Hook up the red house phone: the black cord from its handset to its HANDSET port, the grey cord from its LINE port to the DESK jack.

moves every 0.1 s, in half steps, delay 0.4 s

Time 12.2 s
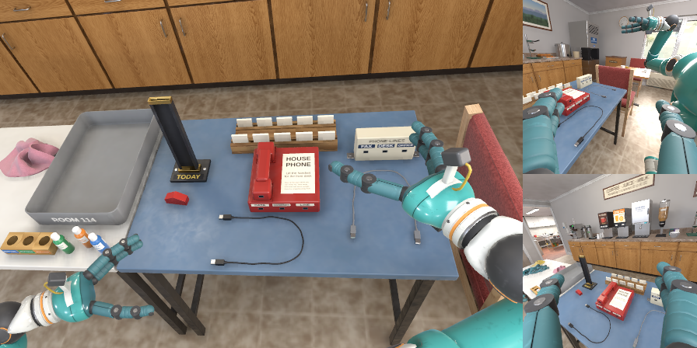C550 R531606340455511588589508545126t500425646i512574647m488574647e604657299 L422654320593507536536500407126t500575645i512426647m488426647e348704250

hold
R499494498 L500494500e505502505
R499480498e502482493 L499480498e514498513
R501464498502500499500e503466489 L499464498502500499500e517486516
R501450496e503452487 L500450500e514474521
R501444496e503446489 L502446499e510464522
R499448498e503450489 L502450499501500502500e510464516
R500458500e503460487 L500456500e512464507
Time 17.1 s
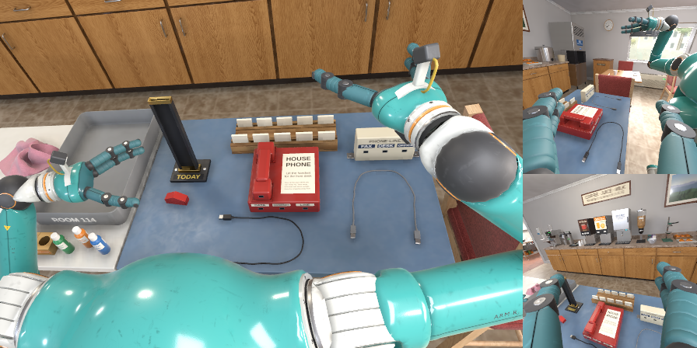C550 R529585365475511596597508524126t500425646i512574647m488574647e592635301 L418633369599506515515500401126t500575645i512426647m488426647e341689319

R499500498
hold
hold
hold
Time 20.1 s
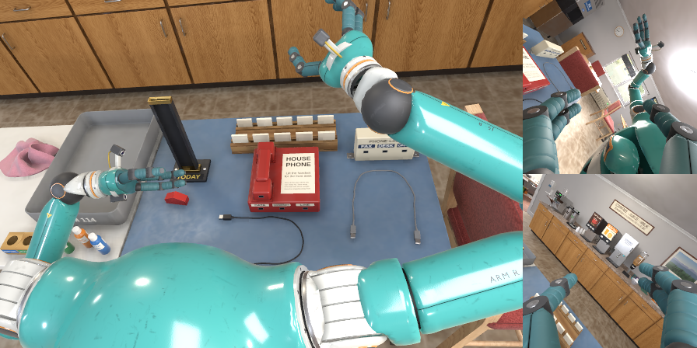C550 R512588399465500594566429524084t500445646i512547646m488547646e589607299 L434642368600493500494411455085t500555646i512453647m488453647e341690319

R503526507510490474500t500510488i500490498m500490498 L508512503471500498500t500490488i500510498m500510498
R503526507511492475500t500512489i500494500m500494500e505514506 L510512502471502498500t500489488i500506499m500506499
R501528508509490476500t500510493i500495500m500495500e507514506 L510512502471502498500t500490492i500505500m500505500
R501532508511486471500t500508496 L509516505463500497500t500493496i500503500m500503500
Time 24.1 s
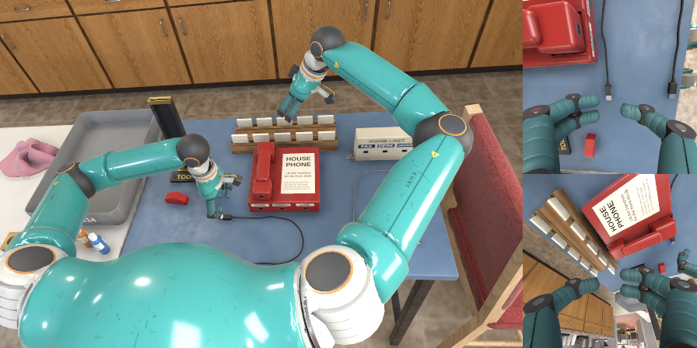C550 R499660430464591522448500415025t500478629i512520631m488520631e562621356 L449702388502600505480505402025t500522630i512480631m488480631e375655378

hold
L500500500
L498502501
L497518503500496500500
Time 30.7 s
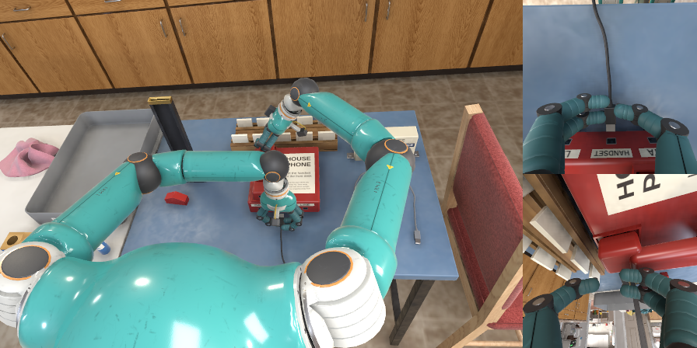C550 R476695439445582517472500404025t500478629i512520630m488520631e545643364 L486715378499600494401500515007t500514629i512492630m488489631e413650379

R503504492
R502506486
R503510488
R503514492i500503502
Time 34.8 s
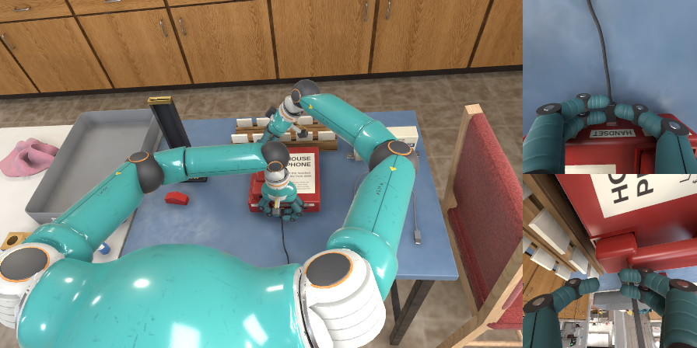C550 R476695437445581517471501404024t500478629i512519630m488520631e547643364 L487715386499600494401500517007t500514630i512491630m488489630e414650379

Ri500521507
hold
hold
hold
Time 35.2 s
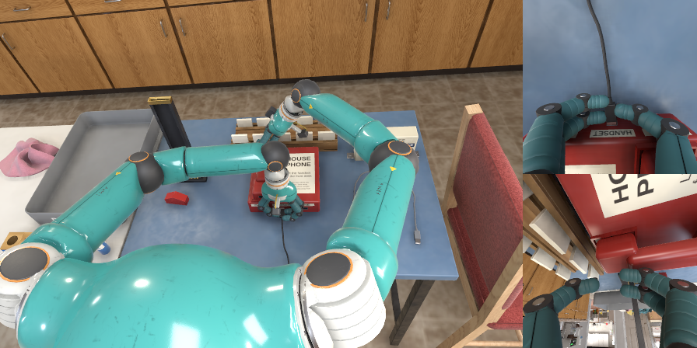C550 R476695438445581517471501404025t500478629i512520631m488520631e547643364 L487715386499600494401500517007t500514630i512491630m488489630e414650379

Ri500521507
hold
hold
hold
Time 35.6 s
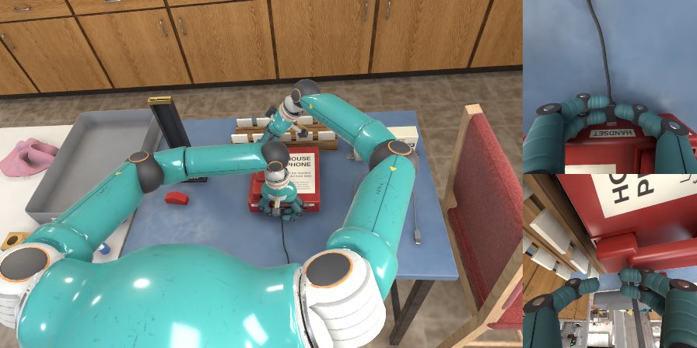C550 R476695438445581517471501404025t500478629i512520631m488520631e547643364 L487715386499600494401500516007t500514630i512491630m488489630e414650379

hold
hold
hold
Ri500522507
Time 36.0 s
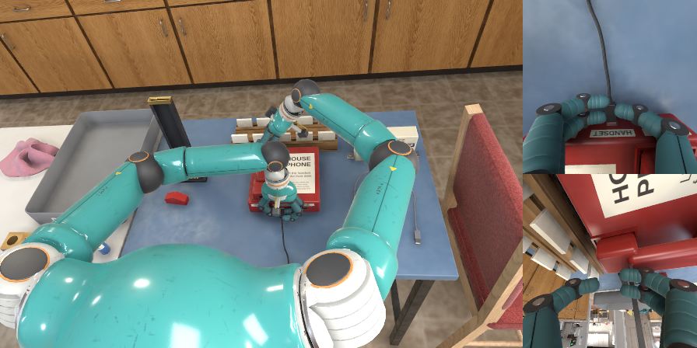C550 R476695438445581517471501404025t500478629i512520631m488520631e547643364 L487715386499600494401500517007t500514630i512491630m488489630e414650379

hold
hold
L497502519511498500500t500488493i500509495m500510495
L498504514517498499500t500486492i500510494m500511494
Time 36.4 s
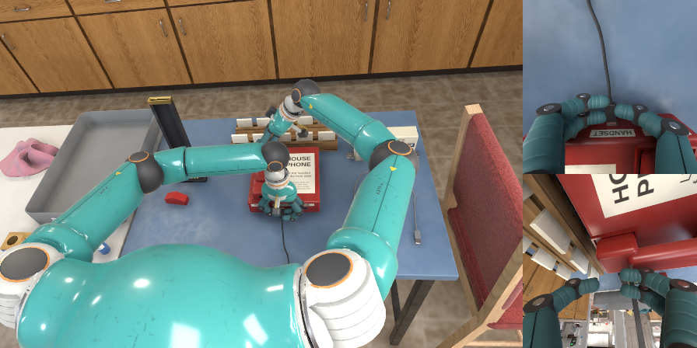C550 R476695438445581517471501404025t500478629i512520631m488520631e547643364 L487715386499600494401500517007t500514630i512491630m488489630e414650379

Ri500522506 L497504519513498499500m500512494
L498504525i500510495
L498504525503500501500t500486491
hold
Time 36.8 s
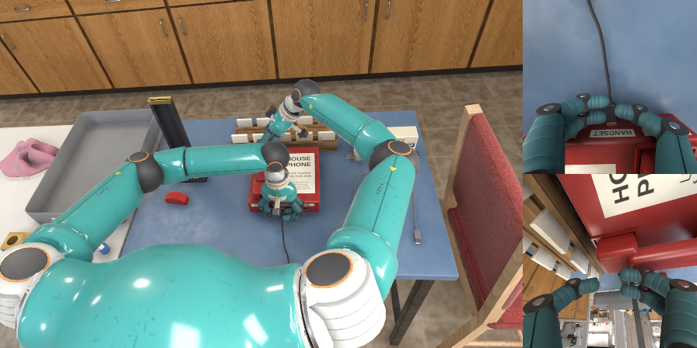C550 R476695438445581517471501404025t500478629i512520631m488520631e547643364 L487715386500600499401500516007t500514630i512491630m488489631e413649379

L498504525
hold
hold
L497502519501498502500t500484490i500512494m500513493
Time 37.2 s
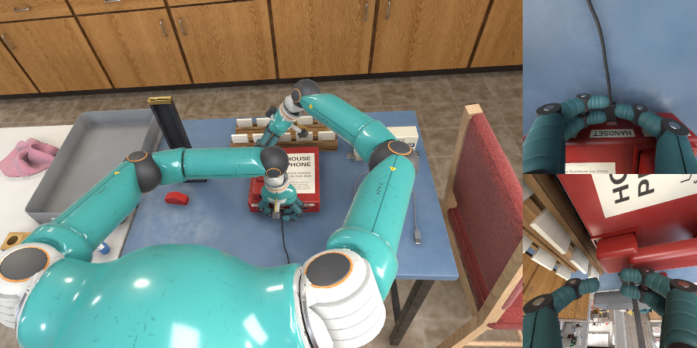C550 R476695438445581517471501404025t500478629i512520631m488520631e547643364 L487715386500600501401500516007t500514630i512491630m488489631e413649379

L499502513t500484489m500513492
L499502507498498501500i500512493m500514492
Ri500521506 L499500503
L501500502t500488492i500508495m500509494
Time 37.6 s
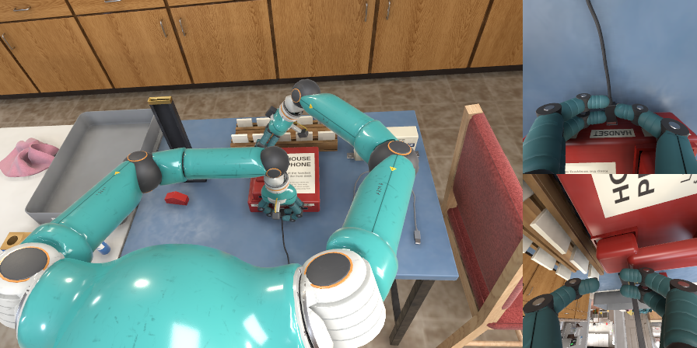C550 R476695438445581517471501404025t500478629i512520631m488520631e547643364 L487715386500600502401500517007t500514630i512491630m488489631e413649379

Lt500496497i500500499m500502498
Lt500502500i500494501m500496500
Ri500519506 Lt500503500i500493501m500495500
Ri500519507 Li500493502m500495500
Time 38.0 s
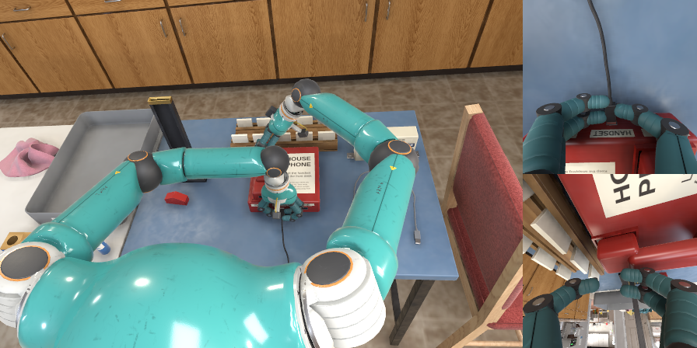C550 R477695438445581517471501404025t500478629i512521631m488520631e547643364 L487715386500600501401500515007t500514630i512491630m488489631e413649379

Li500495501m500497500
Li500498501m500499500
Li500501500
Ri500518507 L498502495
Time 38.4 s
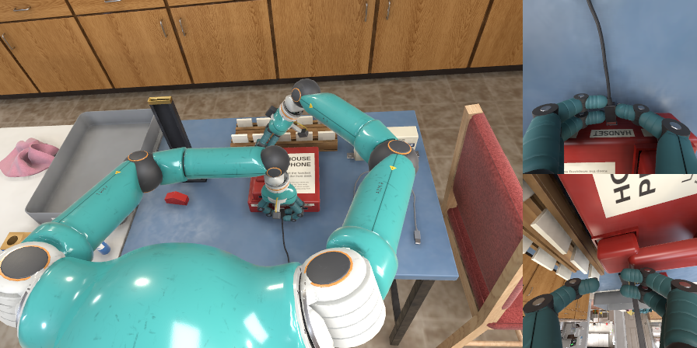C550 R477695438445581517471501404025t500478629i512521631m488520631e547643364 L487715386500600501401500515012t500516630i512487630m488487631e413649379

L498502490
Lt500499500
hold
Ri500518507 L500502500
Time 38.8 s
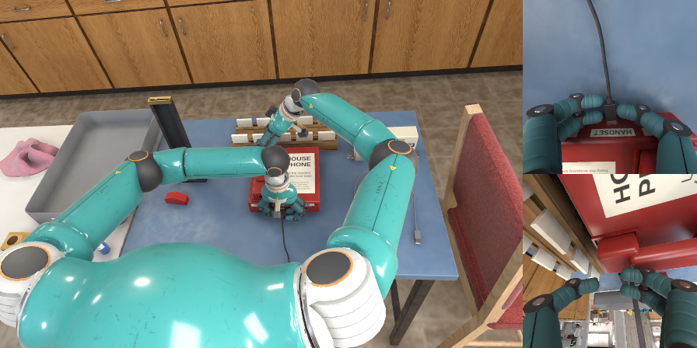C550 R477695438445581517471501404025t500478629i512521631m488520631e547643364 L487715386500600501401500515016t500517630i512484631m488484631e413650379

Lt500495500i500505500m500505500
hold
Li500505500m500505500
Ri500517507 Lt500500499i500501499m500501499
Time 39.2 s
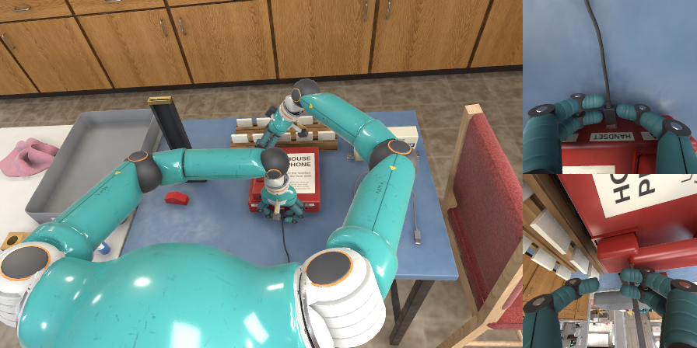C550 R476695438445581517471500404025t500478629i512521631m488520631e547643364 L487716385500600501401499516015t500516630i512485631m488484631e413650379

Lt500494496i500506497m500506497
Lt500488492i500510494m500511494
Lt500484490i500513492m500514492
hold
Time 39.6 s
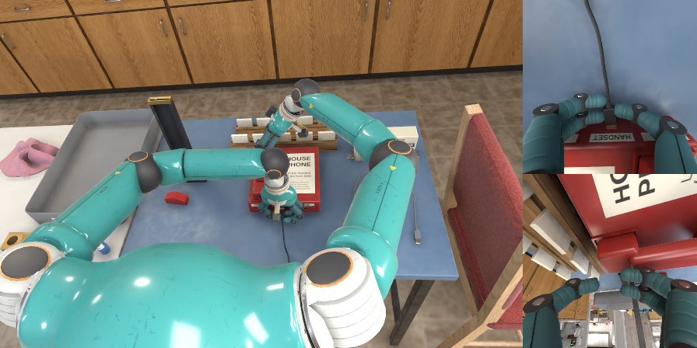C550 R476695438445581517471500404025t500478629i512521631m488520631e547643364 L487716385500600501401500515009t500514630i512488631m488487631e413650379

hold
hold
hold
hold
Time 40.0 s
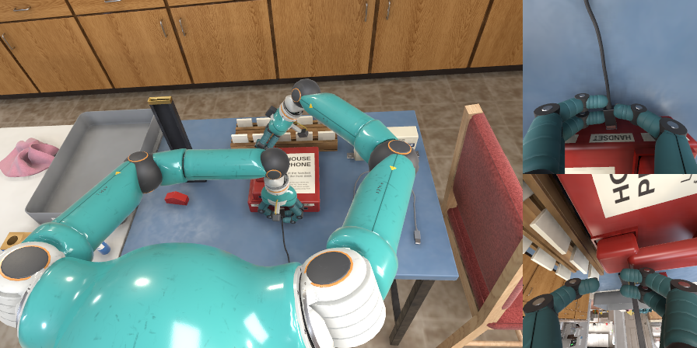C550 R476695438445581517471500404025t500478629i512521631m488520631e547643364 L487716384500600501401500516006t500512629i512489630m488489630e413650379

L501498506
L500498511
L500498515
Ri500517508 L501500522
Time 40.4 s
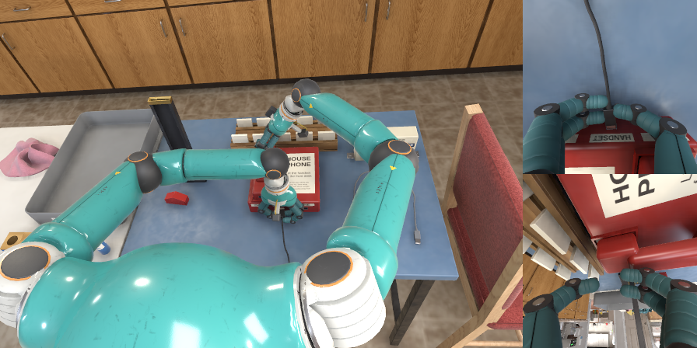C550 R476695438445581517471500404025t500478629i512521631m488520631e547643364 L487716384500600501401500515006t500512629i512489630m488489630e413650379

L503500525e503490503
L502498528
hold
Ri500518507
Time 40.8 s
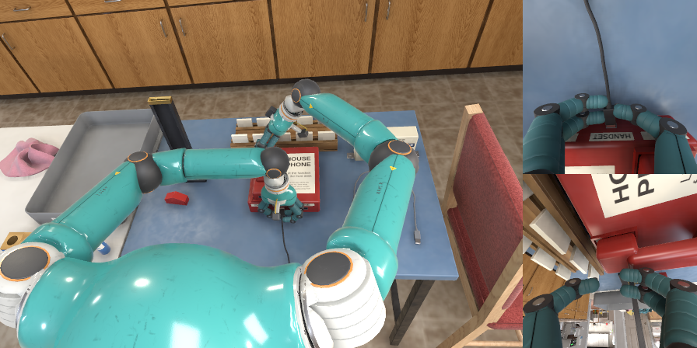C550 R476695438445581517471501404025t500478629i512520631m488520631e547643364 L487716385500600500401500516006t500512629i512489630m488489630e413650379

hold
hold
Ri500519507 L502500514
L500500509
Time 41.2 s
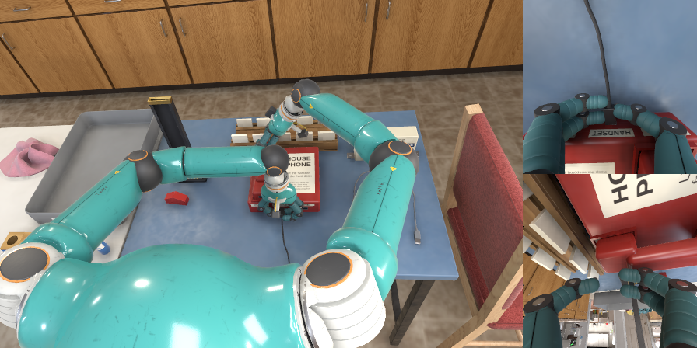C550 R476695437445581517471501404024t500478629i512519631m488520631e547643364 L487716386500600500401500516006t500512629i512490630m488489630e413649379

Ri500519506 L499498503
L499500498
L501500497
hold
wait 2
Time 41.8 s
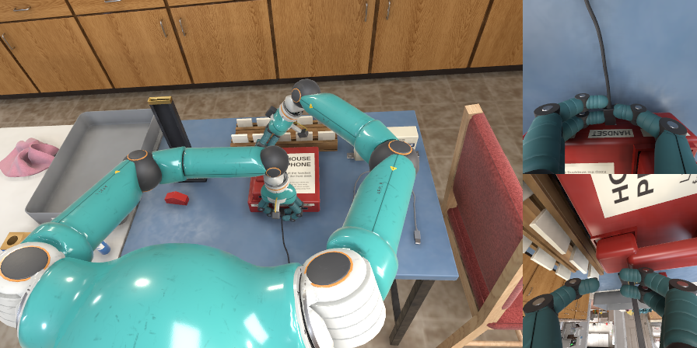C550 R477695438445581517471500404025t500478629i512520631m488520631e547643364 L487716386500600501401500516006t500512629i512490630m488488631e413649380

hold
Lt500487492i500510495m500511494
Lt500496496i500502498m500504497
Ri500517506 Lt500505499i500494500m500495499
Lt500509501i500490501m500492500
Lt500509501i500490501m500491500
Lt500506501i500494501m500494501
Lt500502500m500498500
hold
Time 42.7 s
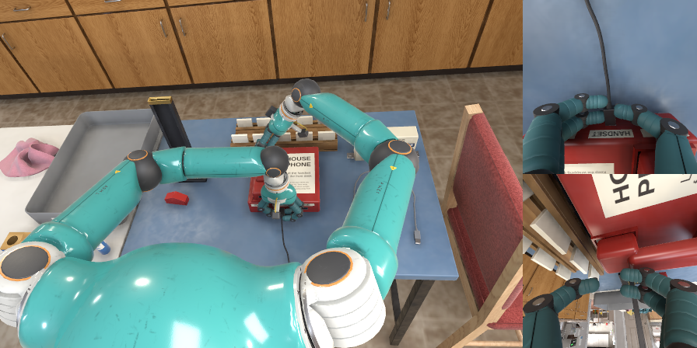C550 R477695438445581517471500404025t500478629i512521631m488520631e547643364 L487716386500600501401500515009t500514629i512489630m488487630e413649379

Lt500499500
hold
hold
hold
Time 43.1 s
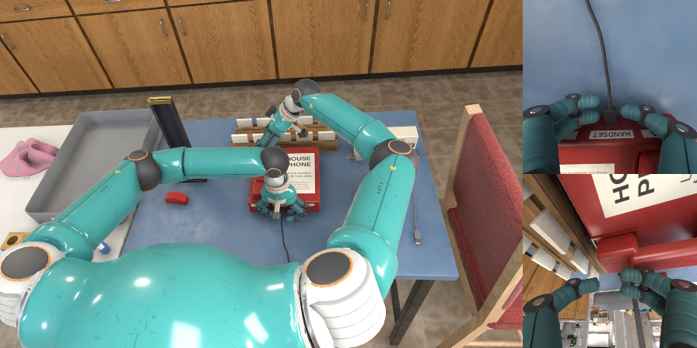C550 R476695438445581517471500404025t500478629i512521631m488520631e547643364 L487716385500600501401500516024t500521629i512480631m488480631e413649379

L498484490
L495466478t500503500i500498500m500498500
L487460471500492500500
L476464467500482500500t500502500i500498500
L459470464498466501500
L441478461498452501500
L428484458500444500500e435506507
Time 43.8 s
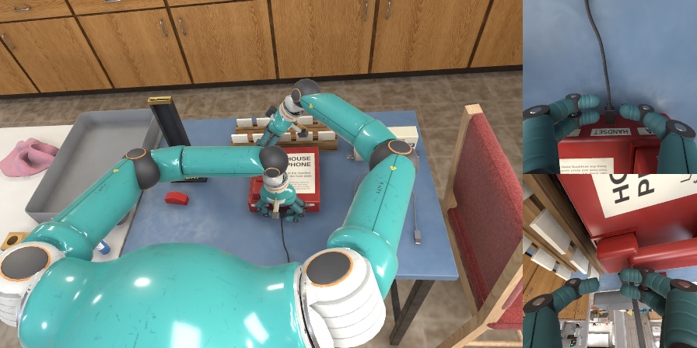C550 R476695438445581517471500404025t500478629i512521631m488520631e547643364 L487712383500600501401500516025t500521629i512479631m488479631e412648380

Ri500516506 L426486457500440500500e434508504
L429488455498438501500e438512499
L430492453497440499500
L431496450498440501500
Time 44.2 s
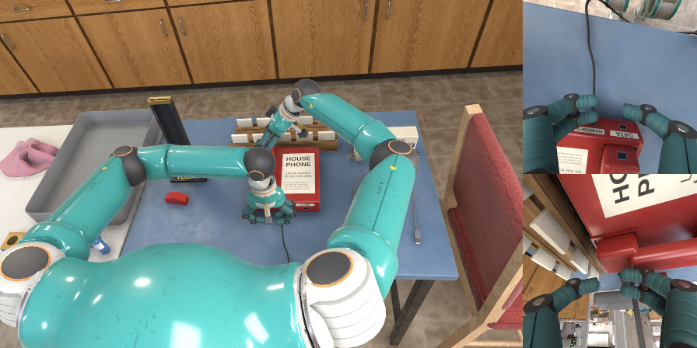C550 R476695438444581517471500404025t500478629i512521631m488520631e547643364 L478705375500600501400500492029t500524629i512478631m488478631e404647382

Ri500516507 L433498449498438501500
L433498449498438501500e449516488
L436500450498442501500e452494495
L451510461498456501500e465492496
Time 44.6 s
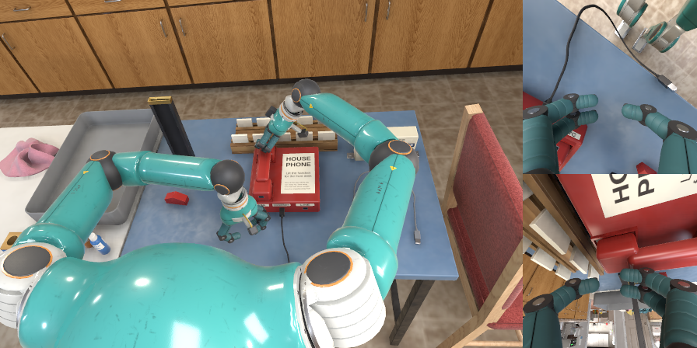C550 R476695438444581517471500404025t500478629i512520630m488520631e547643364 L460702364501600501417501445029t500524629i512478631m488478631e387651381

L469520475498470501500
Ri500517507 L486516489498486501500
L497508497
L500504500
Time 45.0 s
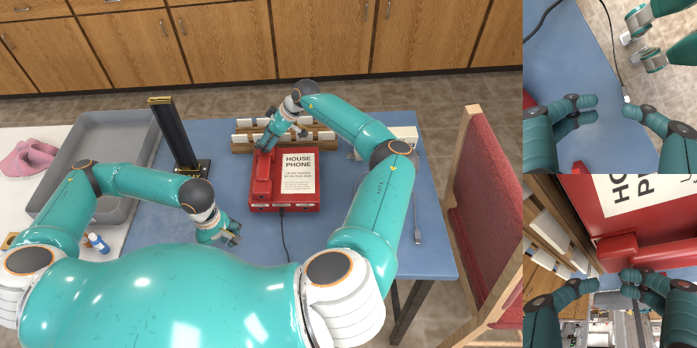C550 R476695438445581517471500404025t500478629i512520630m488520631e547643364 L448702354501600501444501417029t500524629i512478631m488478631e378652380

hold
hold
hold
L503524501500492500500
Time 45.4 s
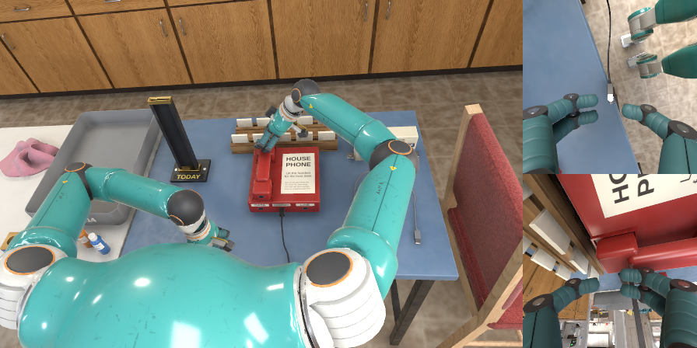C550 R476695438445581517471500404025t500478629i512520630m488520631e547643364 L444705350500600500456500410029t500524629i512478631m488478631e375653379

L505548502500486500500
L504554500500490500500
L503550501500496500500
L500540500500498500500
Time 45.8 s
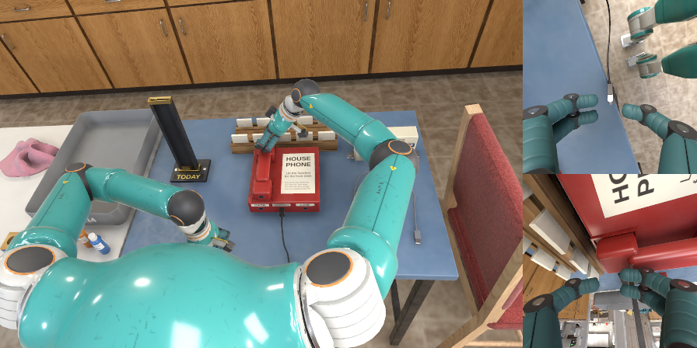C550 R476695438445581517471500404025t500478629i512520631m488520631e547643364 L444707350500600500458500409029t500524629i512478631m488478631e375655378

L500528500
L500516500
hold
hold
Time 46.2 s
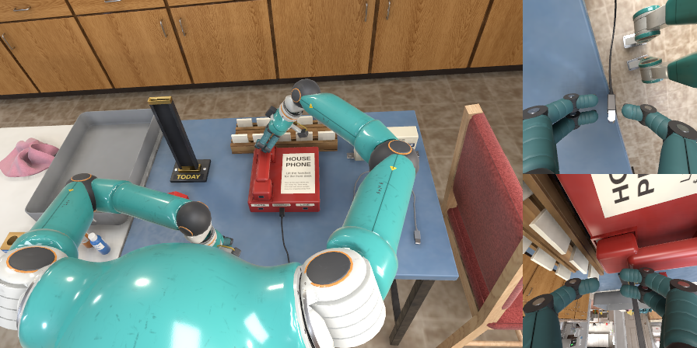C550 R476695438445581517471500404025t500478629i512520631m488520631e547643364 L444717350500600500462500407029t500524629i512478631m488478631e374660376

Lt500495500i500504500m500504500
Lt500494500i500505500m500505500
Li500505500m500505500
Lt500497500i500505500m500505500
Lt500498500i500505500m500505500
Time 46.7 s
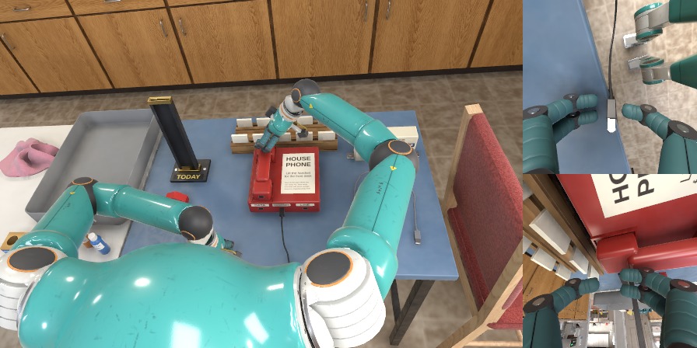C550 R476695438445581517471500404025t500478629i512520631m488520631e547643364 L444720350500600500463500407029t500524629i512478631m488478631e374662375

Lt500498500i500505500m500505500
Lt500497500i500505500m500505500
Lt500496500i500505500m500505500
Lt500496500i500505500m500505500
